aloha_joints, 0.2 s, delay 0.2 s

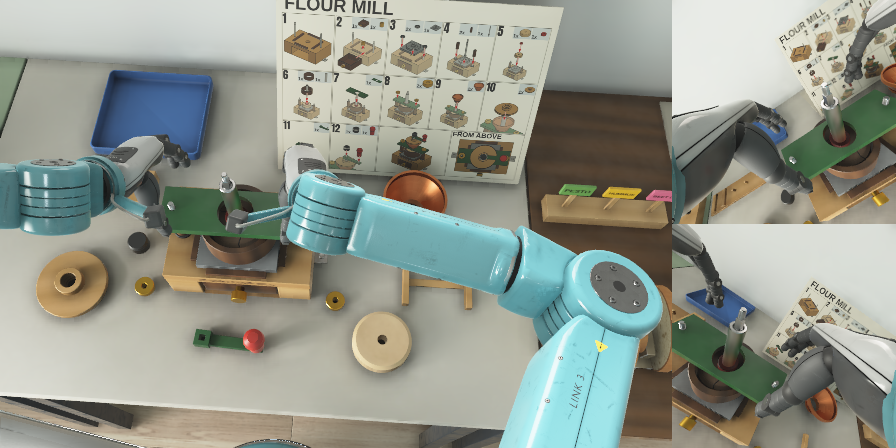R joints 72 32 -78 116 38 -81 85, 472 -55 197, 0 21 -98, 100 0 0, 88, tips 15 -4 125, 24 99 126, 6 98 125. L joints 99 41 -109 120 46 -61 98, 472 107 196, 0 -20 -98, -100 0 0, 88, tips 15 5 124, 24 -99 125, 7 -98 126. Torso joints 409. Base. Camera 111 -128 918, 42 1 -91, 6 -100 2
[1.723, 0.714, -1.909, 2.090, 0.800, -1.073, 1.717, 0.92, 0.015, 0.005, 0.124, 0.024, -0.099, 0.125, 0.007, -0.098, 0.126, 1.251, 0.567, -1.362, 2.026, 0.668, -1.415, 1.483, 0.92, 0.015, -0.004, 0.125, 0.024, 0.099, 0.126, 0.006, 0.098, 0.125, 0.409, 0.000, 0.000, 0.000]

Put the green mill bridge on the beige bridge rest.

[1.628, 0.705, -1.926, 2.055, 0.690, -1.039, 1.751, 0.86, 0.015, 0.001, 0.124, 0.024, -0.095, 0.125, 0.007, -0.095, 0.126, 1.179, 0.569, -1.397, 1.994, 0.583, -1.355, 1.489, 0.88, 0.015, -0.002, 0.125, 0.024, 0.096, 0.126, 0.006, 0.094, 0.125, 0.409, 0.000, 0.000, 0.000]
